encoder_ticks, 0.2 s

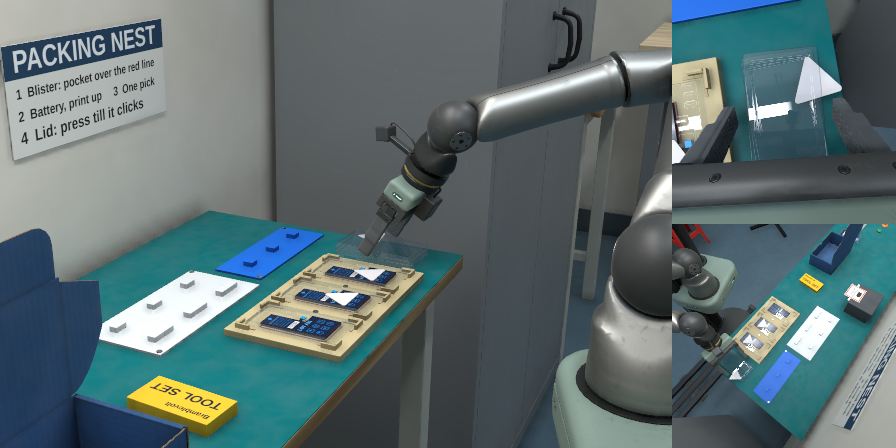R joints -65 -64 -89 130 -91 52 47, 380 -334 31, 46 -21 -86, -42 -91 0, 86. Torso joints 388. Camera 319 985 527, 9 -94 -34, -99 -10 1
1313,1320,1040,3526,1008,2639,2583,86,388

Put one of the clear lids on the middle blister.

1313,1321,1040,3526,1009,2639,2583,68,388
